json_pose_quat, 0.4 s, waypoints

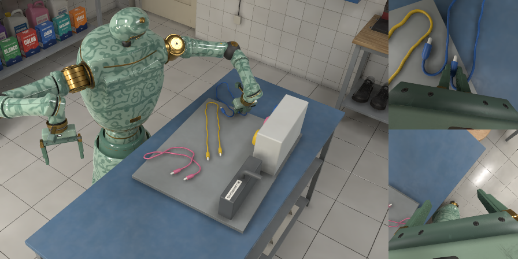R 418 -430 986, 19 -6 -98, -34 -94 -1, 110. L 372 467 784, -47 11 -88, 24 97 -1, 14. Base. Camera 1522 -708 2057, -59 47 -65, 59 81 4
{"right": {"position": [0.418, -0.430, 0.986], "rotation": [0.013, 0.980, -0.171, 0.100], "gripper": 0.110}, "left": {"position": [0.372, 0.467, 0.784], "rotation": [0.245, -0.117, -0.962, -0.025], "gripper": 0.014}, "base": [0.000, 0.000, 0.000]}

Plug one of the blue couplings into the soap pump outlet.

{"right": {"position": [0.418, -0.429, 0.986]}, "left": {"position": [0.378, 0.452, 0.843], "rotation": [0.251, -0.003, -0.968, 0.003], "gripper": 0.000}}
